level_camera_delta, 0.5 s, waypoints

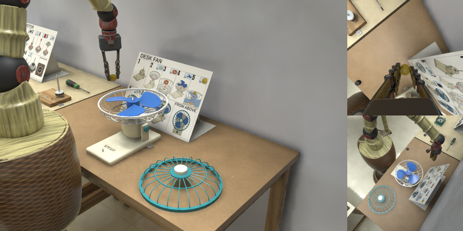R -276 588 1580, 0 100 2, 96 0 27, 28. Camera 779, 0 45 89, 100 0 0

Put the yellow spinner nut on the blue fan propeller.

R553387367499432499489
